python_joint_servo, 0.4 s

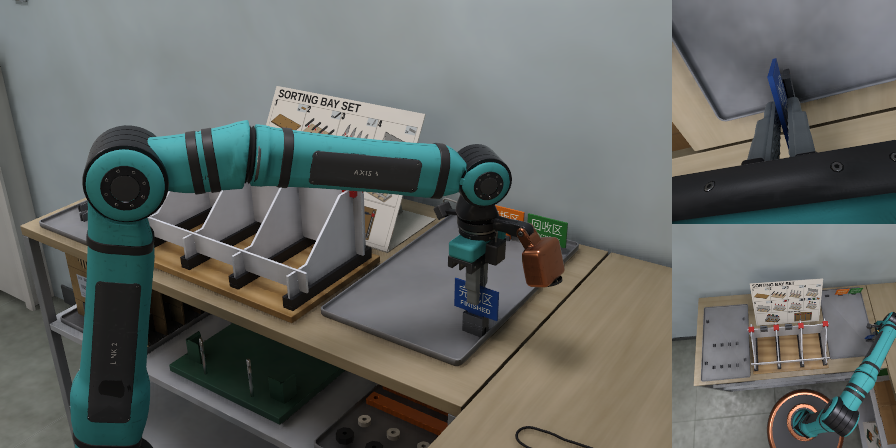R joints 54 6 96 0 78 49, 450 -531 82, 0 0 -100, 97 -23 0, 9. Base. Camera -730 -896 827, 79 42 -44, 45 -89 -5
arm.servo_j([0.939, 0.109, 1.668, 0.003, 1.362, 0.864])
arm.gripper.move(0.009)
base.move(0.000, 0.000, 0.000)

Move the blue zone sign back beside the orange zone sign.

arm.servo_j([0.938, 0.108, 1.659, 0.003, 1.373, 0.864])
arm.gripper.move(0.000)
